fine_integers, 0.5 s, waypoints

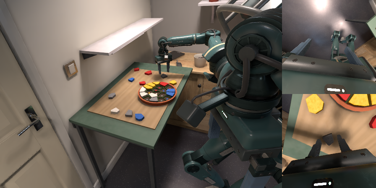R 249 -613 64, -1 3 -100, 96 27 0, 53. L 284 306 347, 0 0 -100, 0 -100 0, 110. Base. Camera 423 489 626, 1 -83 -55, -99 6 -10
24912,-61325,6449,-18793,-24855,-318,5273,28370,30605,34716,31409,0,-2,11000,0,0,0

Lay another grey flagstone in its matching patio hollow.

24306,-62088,6330,-18459,-25392,-13,5273,28372,30621,34733,31412,-3,2,11000,-1,1,1
